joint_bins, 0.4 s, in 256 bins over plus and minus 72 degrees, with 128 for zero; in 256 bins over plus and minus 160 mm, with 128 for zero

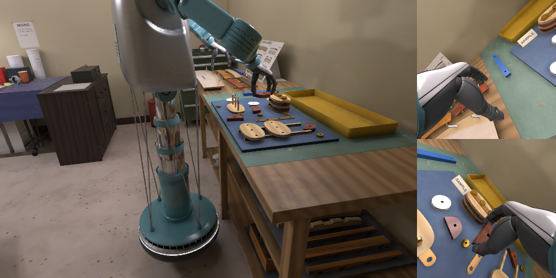R joints 37 56 -69 124 17 -69 71, 396 -221 980, 0 0 -100, 100 2 0, 60, tips 15 9 124, 21 79 125, 4 88 126. L joints 95 64 -123 129 29 -53 82, 403 245 1040, 0 0 -100, -99 16 0, 84, tips 15 3 125, 21 -96 125, 4 -96 125. Torso joints 467. Base. Camera -218 -1164 1266, 32 85 -41, 93 -37 -5

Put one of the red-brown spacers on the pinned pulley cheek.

123 105 118 138 109 94 144 120 128 128 128 128 128 128 128 128 128 128 128 128 128 128 128 128 224 128 128 128 128 128 128 128 128 128 128 128 128 128
